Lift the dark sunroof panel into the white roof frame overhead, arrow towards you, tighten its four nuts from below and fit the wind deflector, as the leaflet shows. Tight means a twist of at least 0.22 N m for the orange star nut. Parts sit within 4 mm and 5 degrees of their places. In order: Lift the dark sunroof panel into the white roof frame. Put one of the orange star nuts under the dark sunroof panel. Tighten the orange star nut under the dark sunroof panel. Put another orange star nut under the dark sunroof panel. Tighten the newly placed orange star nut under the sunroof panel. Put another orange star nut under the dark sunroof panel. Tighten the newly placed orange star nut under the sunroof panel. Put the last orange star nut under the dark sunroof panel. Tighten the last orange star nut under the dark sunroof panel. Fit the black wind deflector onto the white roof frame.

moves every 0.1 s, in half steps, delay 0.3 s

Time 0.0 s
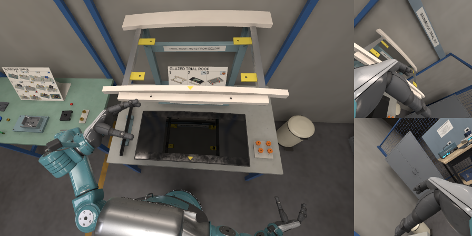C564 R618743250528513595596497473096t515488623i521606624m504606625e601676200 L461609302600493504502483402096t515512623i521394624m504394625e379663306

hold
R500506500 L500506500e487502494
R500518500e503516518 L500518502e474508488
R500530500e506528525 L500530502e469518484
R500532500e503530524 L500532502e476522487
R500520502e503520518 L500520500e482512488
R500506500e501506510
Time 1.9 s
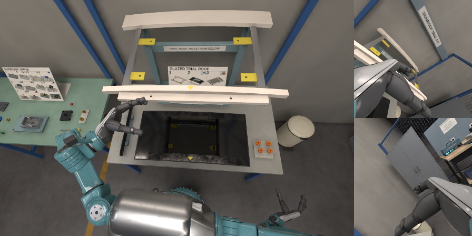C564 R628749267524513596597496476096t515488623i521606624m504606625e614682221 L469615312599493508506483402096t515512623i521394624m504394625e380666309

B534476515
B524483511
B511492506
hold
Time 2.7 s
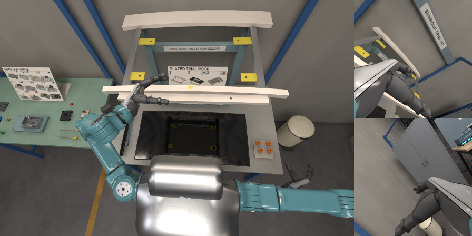C564 R642749295517513598599496483096t515488623i521606624m504606625e632682249 L481615330599493514513483402096t515512623i521394624m504394625e393666322

hold
hold
R500504502500498502500t500504501i500497501m500496500 L490498506498500498500t500497501i500503501m500504500
R502510506498496504500t500509501i500491501m500491500 L481498517496500496500t500491501i500509501m500509500
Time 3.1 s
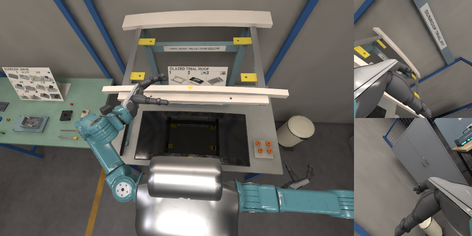C564 R643749296517513598599496483096t515488623i521606624m504606625e632682249 L481615331599494514513483402096t515512623i521394624m504394625e393666322

R504516512496494508500t500511501i500489501m500488500 L459496532492500490500t500488501i500511501m500512500
R505522514494492512500t500513500i500488500m500488500 L440494542487500486500t500488500i500512500m500512500
R505528518493488516500t500512500i500489500m500488500 L422496553483498483500t500489500i500511500m500512500
R505532522491488520500t500512500i500489500m500488500 L412496557483496481500t500488500i500511500m500512500
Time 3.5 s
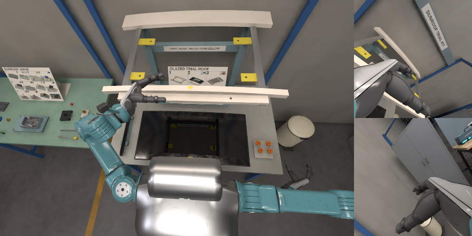C564 R643751297514514598599499486085t515497624i521596626m504598625e632682249 L477614334598491515512479403085t515503625i521404626m504402625e390669321

R503534524491488522500t500513500i500489500m500488500 L408498558483496479500t500487500i500511500m500512500
R501532524491488520500t500512500i500489500m500488500 L406502556485496481500t500488500i500511500m500512500
R499530524491488520500t500510500i500488500m500488500 L402506552487494482500t500490500i500512500m500512500
R497526526493490522500t500509500i500493500m500495500 L402510548487492482500t500491500i500507500m500505500
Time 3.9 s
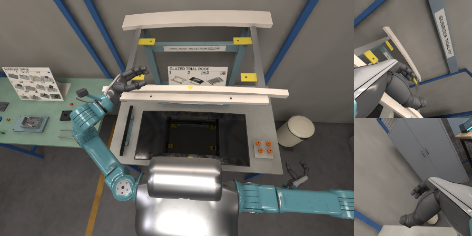C564 R643758301504521598599513494056t515512624i521582626m504582625e632681249 L459613346596479518510466407056t515489625i521418626m504418625e383679316

R493526526493492522500t500502500i500494500m500495500 L402514544489490482500t500498500i500506500m500505500
R491524526491492522500t500503500m500496500 L402518542489488484500t500497500m500503500
R489522528491490522500i500497499m500498499 L401524540489488486500m500501500e479530467
R487520531491492522500t500508498i500494498m500497499 L401528538489488486500t500491498i500506498m500503499e483528471
